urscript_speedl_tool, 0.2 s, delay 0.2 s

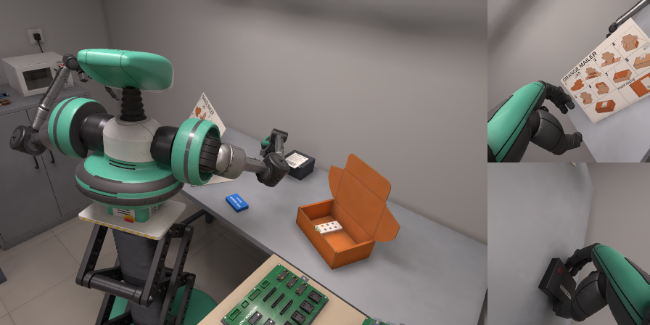R 188 825 1394, 38 86 34, -64 -2 77, 49, tips 15 10 124, 24 74 125, 6 74 125, -10 40 59, -21 40 54. L -475 503 1274, 24 93 27, -85 34 -40, 40, tips 15 -19 124, 24 -74 125, 6 -74 125, -10 -40 66, -22 -39 59. Base. Camera 843, 3 54 84, 100 -5 0

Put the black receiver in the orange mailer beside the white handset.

speedl(in_tool([-0.086, 0.001, -0.146, 0.00, 0.00, 0.00]), a=5) # right
rq_move(164) # right
set_thumb([0.000, 0.000, 0.000]) # right
set_index([0.000, 0.000, 0.000]) # right
set_middle([0.000, 0.000, 0.000]) # right
set_ring([-0.005, 0.004, -0.001]) # right
set_little([-0.002, 0.004, -0.009]) # right
speedl(in_tool([0.000, 0.000, 0.000, 0.00, 0.00, 0.00]), a=5) # left
rq_move(148) # left
set_thumb([0.000, 0.000, 0.000]) # left
set_index([0.000, 0.000, 0.000]) # left
set_middle([0.000, 0.000, 0.000]) # left
set_ring([0.000, 0.000, 0.000]) # left
set_little([0.000, 0.000, 0.000]) # left
set_base([0.000, 0.000, 0.00])
